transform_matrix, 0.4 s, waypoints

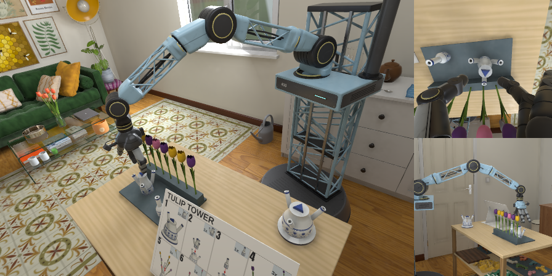R 934 -132 184, 0 0 -100, 17 -98 0, 65, tips 0 -45 176, 30 124 158, 0 43 178, -30 124 158. Base. Camera 997 710 776, -36 -76 -54, -86 50 -11
matrix: 0.985 0.173 0.002 0.934 0.173 -0.985 -0.001 -0.132 0.002 0.001 -1.000 0.184; gripper: 0.065; thumb: 0.000 -0.045 0.176; index: 0.030 0.124 0.158; middle: 0.000 0.043 0.178; ring: -0.030 0.124 0.158
base: 0.000 0.000 0.000

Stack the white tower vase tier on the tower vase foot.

matrix: 0.986 0.165 0.001 0.935 0.165 -0.986 -0.001 -0.134 0.001 0.001 -1.000 0.125; gripper: 0.031; thumb: 0.000 -0.029 0.176; index: 0.030 0.125 0.158; middle: 0.000 0.026 0.178; ring: -0.030 0.125 0.158
